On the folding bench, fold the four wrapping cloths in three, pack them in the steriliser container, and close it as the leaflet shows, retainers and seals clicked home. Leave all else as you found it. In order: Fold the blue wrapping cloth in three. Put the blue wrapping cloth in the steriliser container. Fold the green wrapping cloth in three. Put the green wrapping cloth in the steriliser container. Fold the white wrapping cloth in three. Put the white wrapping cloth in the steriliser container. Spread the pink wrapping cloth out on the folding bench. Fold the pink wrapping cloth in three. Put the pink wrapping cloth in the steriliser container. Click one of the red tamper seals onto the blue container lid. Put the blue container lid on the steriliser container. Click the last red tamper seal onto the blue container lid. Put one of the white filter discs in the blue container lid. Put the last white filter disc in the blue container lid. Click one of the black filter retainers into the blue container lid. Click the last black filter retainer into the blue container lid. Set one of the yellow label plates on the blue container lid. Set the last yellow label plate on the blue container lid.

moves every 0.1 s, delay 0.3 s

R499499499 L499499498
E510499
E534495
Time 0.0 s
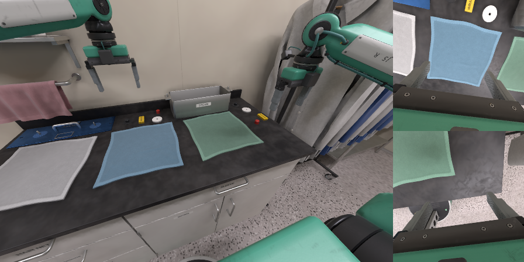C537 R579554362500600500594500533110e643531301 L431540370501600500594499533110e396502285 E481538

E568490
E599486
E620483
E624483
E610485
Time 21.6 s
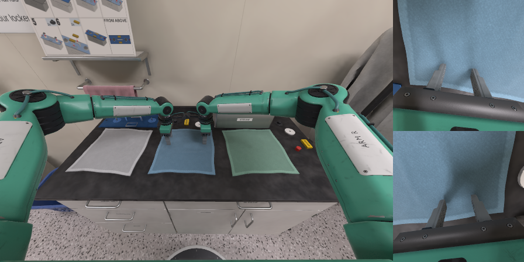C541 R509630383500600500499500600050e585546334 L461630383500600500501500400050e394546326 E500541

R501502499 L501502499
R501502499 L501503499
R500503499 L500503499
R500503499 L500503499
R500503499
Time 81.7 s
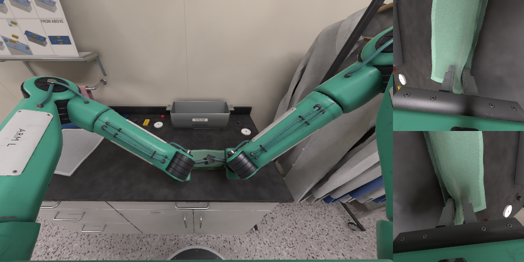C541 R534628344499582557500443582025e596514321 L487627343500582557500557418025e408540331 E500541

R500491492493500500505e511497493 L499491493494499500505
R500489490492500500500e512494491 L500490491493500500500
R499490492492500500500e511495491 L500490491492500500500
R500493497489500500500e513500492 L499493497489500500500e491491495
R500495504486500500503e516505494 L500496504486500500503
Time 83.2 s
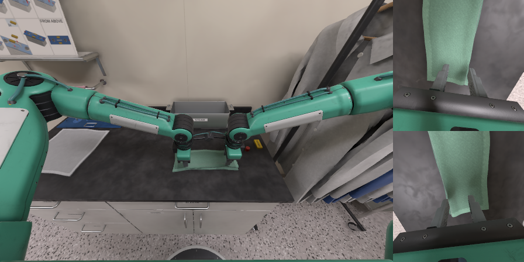C541 R534622344500599514499486599041e613522316 L487621343499599514500514401041e401536327 E500541

R500505500 L498505499
R501511499 L496510499
R502513499 L495513499
R502512500e504516504 L496512500
R502512500e505520504 L496512500
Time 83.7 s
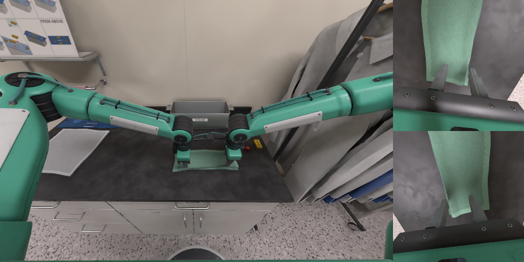C541 R534624344500599514500486599041e613524317 L487623343499599514500514401041e400537327 E500541

R502512499e504518504 L496511499
R501507499e503510502 L497507499
hold
R500499499500500500497 L500499499500500499497
R500499499499500500496 L500498499500500499496
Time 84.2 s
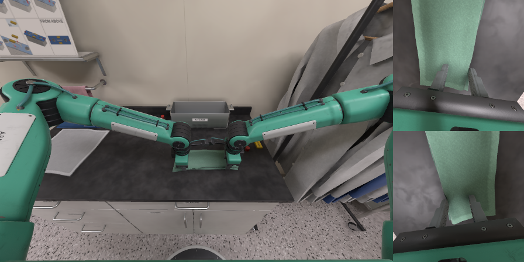C541 R535630345500599514499486599041e615531318 L485629343499599514501514401041e399541328 E500541

hold
R499499499500500500503 L500499499501500500503
hold
R500499499
hold
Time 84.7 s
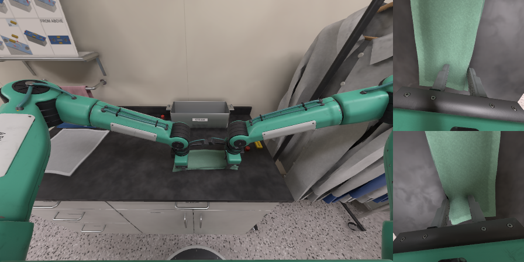C541 R535630345500599513500487599038e615531318 L485629343500599514501514401040e399541327 E500541

hold
R500500499 L500500500
R500501499 L500501500
R500502499 L500502499
R500502500 L500502499
R500502500 L499502499
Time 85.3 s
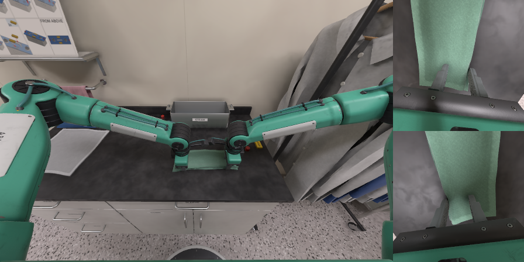C541 R535630345500599513500487599040e615531318 L485629343500599515501515401040e399541328 E500541

L499502500
R499501499 L500502500
L500502500
R500501499 L500502499
hold
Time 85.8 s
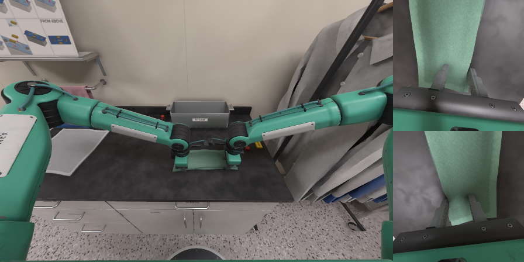C541 R535631345500599513500487599040e615532319 L485630344500599515501515401040e399542328 E500541

R500502499
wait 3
L499502499499500500500
R500501499501500500495 L499502499499500500496
hold
R500502499
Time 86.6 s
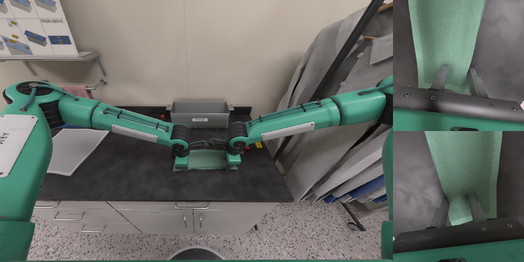C541 R535631345500599514500486599040e615532319 L485631344500599515501515401040e399542328 E500541

R500502500501501499500
R500501500501501499496 L500502499501500501495
R500501499501500500500
R500502499 L500502499501500500500
R500502499501500500500
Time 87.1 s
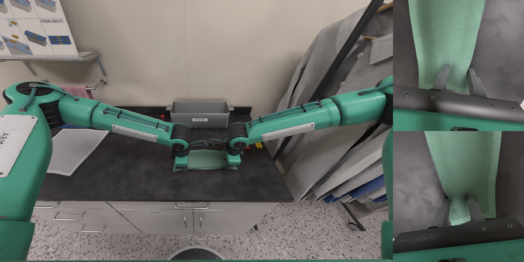C541 R535631345500599515500485599031e615532319 L485631344500599514501514401031e400542328 E500541

R500502499501500500496 L499502499501500500496
R500502499501500500500
R500501499501500500500
R500502499501500500500 L500502499500500500500
R500502499501500500496 L500502499501500500496
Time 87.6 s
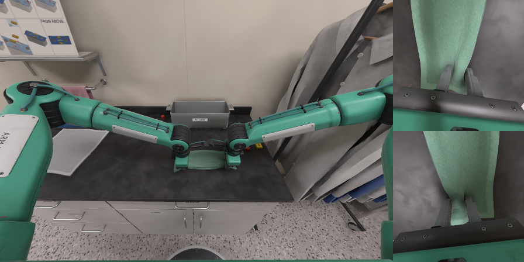C541 R535632345500599517500483599028e615532319 L485631344500599517501517401028e400542328 E500541

R500502499501500500500
R500502500501500500500 L499502498501500500500
R500502500501500500500
R500501499501500500495 L499502499501500500496
R500502499501500500500
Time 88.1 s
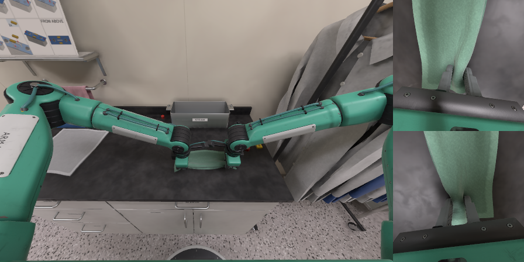C541 R535632345500598519500481598024e615532319 L485631344500598518501518402024e400542328 E500541

R500502499501500500500
R500502499501500500500 L499502498500500500500
R500502499501500500496 L499502498501500500495
R500502499501500500500
hold
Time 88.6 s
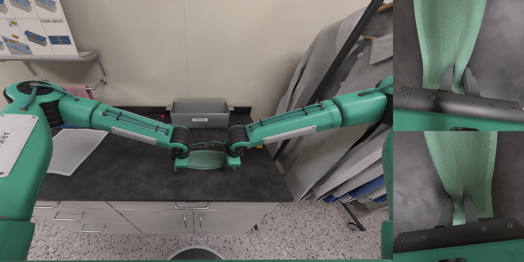C541 R535632345500598521500479598020e615532319 L485631344500598520501520402021e400542328 E500541

R500502499501500500500 L500503499500500500500
R500502499501500500494 L500503499501500500495
hold
R500502499501501500500
L499502498501500500500
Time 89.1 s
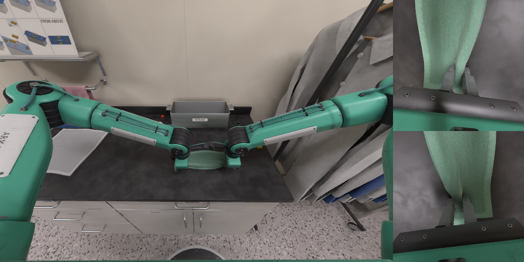C541 R535632345500597523499477597014e615532319 L485631344500598522501522402014e400542328 E500541

R500502499501500500493 L499502498501500500493
R500502499500500500493 L499503498500500501493
R501502499500500500495 L499503498499500501495
R501502499500500500495 L499503499499500500495
R500502499500500499495
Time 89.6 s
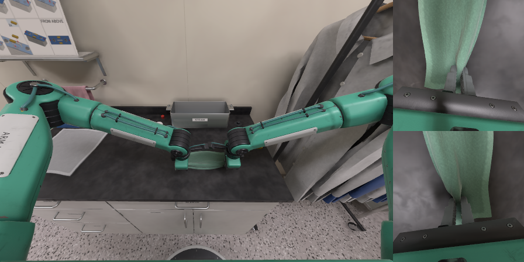C541 R535632345500597525500475597011e615532319 L485631344500597524501524403009e400541328 E500541

hold
L499503498
hold
hold
hold
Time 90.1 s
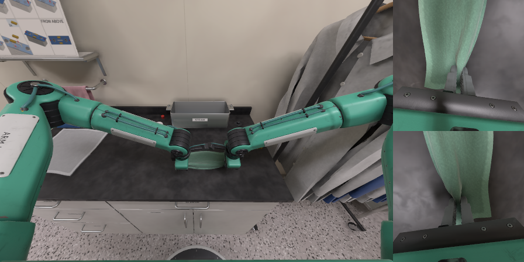C541 R535632345500597525500475597010e615532319 L485631344500597524501524403008e400541328 E500541

hold
R501496501499500500500 L499496500
R501490502 L498490501
R501487503 L498486502
R501485503500500500500 L499484503
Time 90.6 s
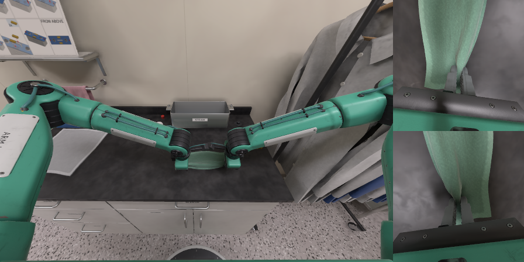C541 R535631345500597524499476597010e615532319 L485630344500597524501524403008e400541328 E500541

R500482507499500500500 L499482506
R500480511 L499481511499501501500
R499480514499500500500 L499480514
R499481514499500500500e498491498 L500480514499500500500
R499480513498500500500e497491499 L500480513498499500500
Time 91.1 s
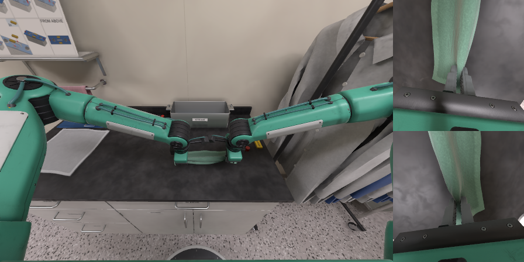C541 R535623349500597523499477597010e617528316 L484622348500597523500523403008e398537326 E500541

R499479514e497492499 L499480514
R499477518 L499477519
R498474522 L498475524e502491498
R498472524 L497473526e503490498
R498472525 L497472526e503492499
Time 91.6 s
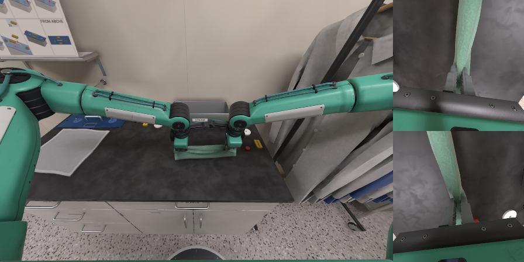C541 R535612358499598520499480598010e616523315 L484611356500598521500521402008e398532325 E500541

R498472525 L498472526e505493500
R498472525 L498472527
R497474526 L497474528
R497475529 L496476529
R496476530 L496477530
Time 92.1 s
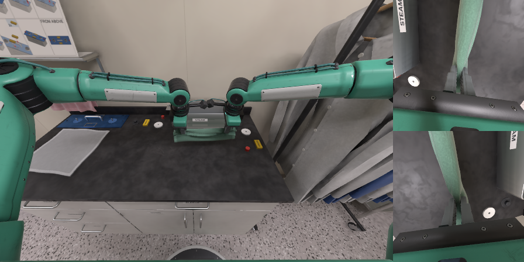C541 R533598371499598520499480598010e612519315 L483596371500598520500520402008e399527324 E500541

R497476530e482496508 L496477530e513496504
R497477529 L496477529e515495504
R497477529 L497477529
R497483529501501499500 L497483529501500501500
R498490529502501499500 L497490530
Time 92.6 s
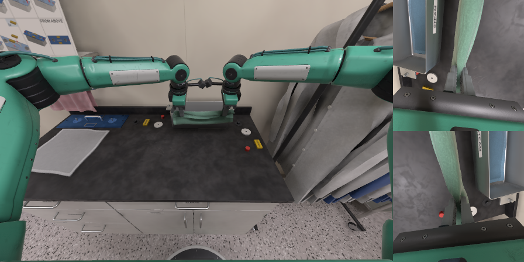C541 R531585388499598520499480598010e604517319 L481584387500598520500520402008e404525325 E500541

R499494530502500500500 L498493530502500500500
R499494530502500500500e480506511 L498494529e519504506
R498493529502500500500e476505511 L498494529502500500500
R498493526502500500500 L497493527
R499495516502500500500 L498496516502500500500
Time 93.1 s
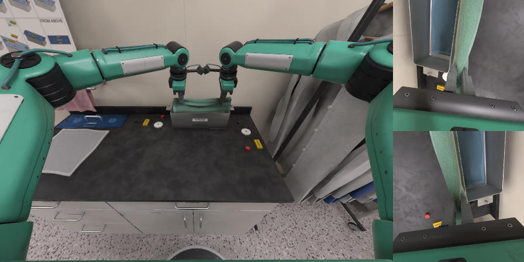C541 R530579404500598522500478598010e595519324 L480578404500598522500522402008e413526328 E500541

hold
hold
hold
hold
hold
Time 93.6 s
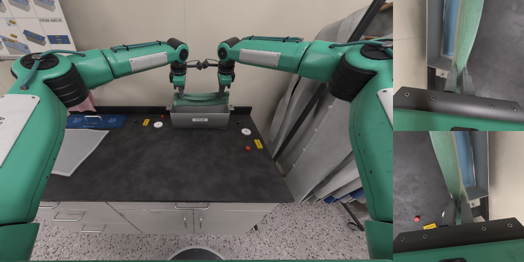C541 R529578412499597523499477597010e589520326 L480577412500597524500524403008e417527329 E500541

R500500500
hold
hold
hold
hold
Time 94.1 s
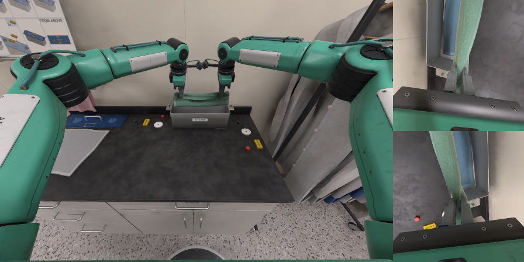C541 R529578412499597523499477597010e589521326 L480577412500597524500524403008e417527329 E500541

hold
hold
hold
hold
hold
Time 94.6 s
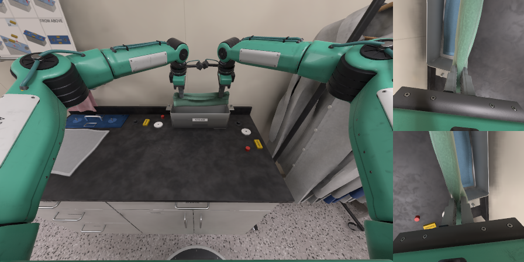C541 R529578412499597523499477597010e589521326 L480577412500597524500524403008e417527329 E500541

R501503511502500499500 L500502512502500501500
R501507524505500499500 L500506525504500501500
R500510531506501500500 L500509531505500500500
R501508531506501500500 L500509531505499500500
R500507529506500499500e477514509 L500507529506499500500
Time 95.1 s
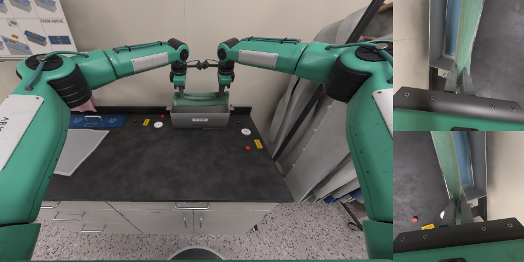C541 R529579418500597526499474597010e586523328 L480578417499597526500526403008e421529331 E500541

R500507527506500499500e476514508 L500507527506500500500
R500510520505500500500 L499511520505500500500
R500515513503500500500 L500516513
R501518510503500500500 L500518510503500500500
R500518509 L500518509
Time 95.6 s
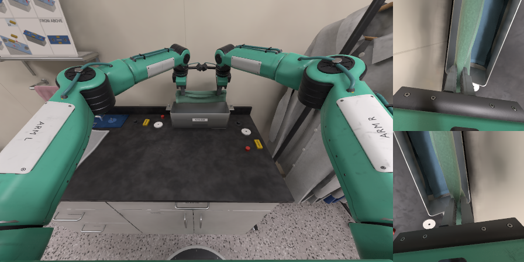C541 R529585432500594534500466594010e577530332 L480584432500594534501534406008e432536334 E500541

R500517509503500500500 L499518508502500500500e515513503
R500518509 L499518508502500500500
R500518507 L500517506
R500519504 L499519504
R500519502 L499520503
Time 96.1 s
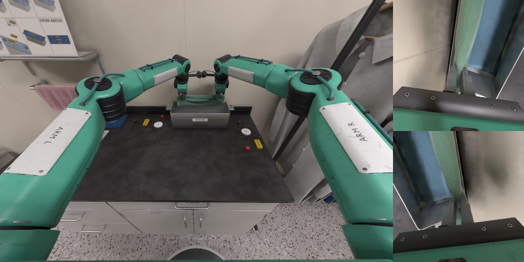C541 R529595438500593537500463593010e573538335 L480594438500593536501536407008e437542335 E500541

R500519502 L500519502
R500519503e488516503 L500519501
R501519502e488513503 L499518502
R500515500500500500500e489513502 L499516500
R500511498499500499500 L499512497500500501500
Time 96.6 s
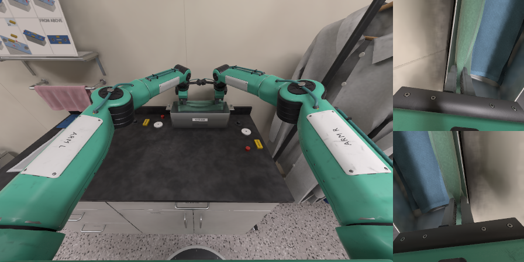C541 R529607441500593537500463593010e570545336 L480605441500593536501536407008e440550336 E500541

R500510497 L499510495499500501500
R500509496499500500500 L500508495498500500500
R501507493497500500500 L500507493496500500500
R500505491495500500500 L499506491495500500500
R500505490494500500500 L499505489495500500500
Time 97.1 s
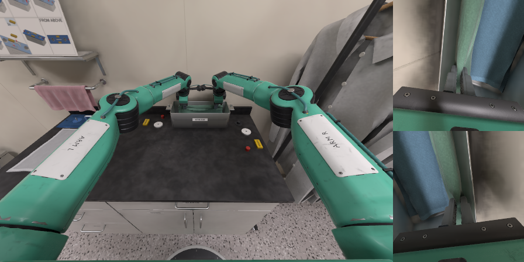C541 R529614441500594535500465594010e568549337 L480612441499594534500534406008e443554336 E500541

R500505489494500500500 L499505488494500500500
R500505489494500500500 L499505488493500500500
R500505489493500500500 L499505488493499500500
R500507487493500500500 L499506486493499501500
R500508486493501500500 L498507483493500501500
